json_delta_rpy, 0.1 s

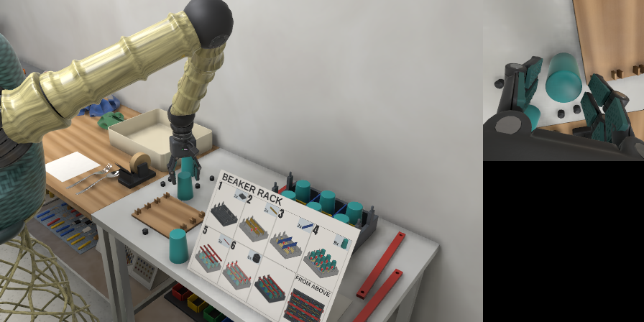R 618 -60 85, 0 0 -100, -96 29 0, 68. Camera -37 -1252 926, 52 69 -50, 81 -59 2

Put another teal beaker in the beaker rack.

{"arm": {"position": {"x": -0.2, "y": -0.3, "z": -3.9}}}
